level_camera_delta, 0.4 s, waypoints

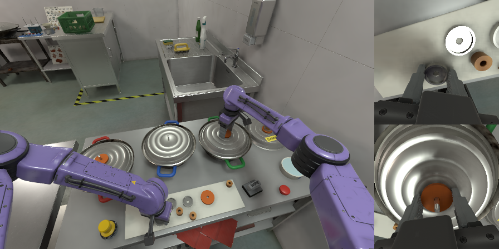R 187 569 535, 0 100 0, 68 0 73, 53. L -100 660 183, 0 100 0, 98 0 -22, 41. Base. Camera 683, 0 70 72, 100 0 0

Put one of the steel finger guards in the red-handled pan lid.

R500501500500500500519 L467458525500500500490 B500500500
